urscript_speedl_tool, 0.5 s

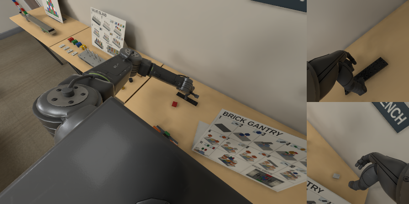R 524 295 110, 0 100 0, 46 0 89, 44, tips 13 11 104, 20 67 105, 6 67 105, -8 34 55, -18 33 50. L 243 603 375, 7 99 -14, -62 -6 -78, 28, tips 13 -11 90, 13 -67 91, 5 -36 62, -8 -34 55, -18 -33 50. Base. Camera 1421, 0 88 48, 100 0 0

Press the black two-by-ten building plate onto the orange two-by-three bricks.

speedl(in_tool([0.000, 0.000, 0.000, 0.00, 0.00, 0.00]), a=5) # right
rq_move(116) # right
set_thumb([0.000, 0.000, 0.000]) # right
set_index([0.000, 0.000, 0.000]) # right
set_middle([0.000, 0.000, 0.000]) # right
set_ring([0.000, 0.000, 0.000]) # right
set_little([0.000, 0.000, 0.000]) # right
speedl(in_tool([-0.002, 0.000, 0.012, 0.00, 0.00, 0.00]), a=5) # left
rq_move(166) # left
set_thumb([0.000, 0.000, 0.000]) # left
set_index([0.000, 0.000, 0.000]) # left
set_middle([0.000, 0.000, 0.000]) # left
set_ring([0.000, 0.000, 0.000]) # left
set_little([0.000, 0.000, 0.000]) # left
set_base([0.000, 0.000, 0.000])
